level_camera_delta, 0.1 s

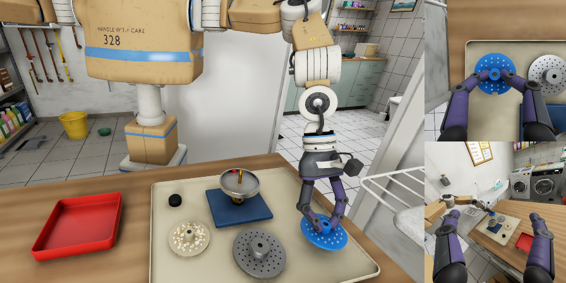R -332 -110 528, 80 21 -57, -60 31 -73, 126, tips 0 -74 146, 0 74 147. L 234 337 295, 12 90 -43, -96 0 -27, 16, tips 0 16 145, 0 -17 146. Base. Camera 398, 1 47 88, 100 -3 0

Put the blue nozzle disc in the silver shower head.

R500500500500500500500 L481454512500501500485t500486495i500520491
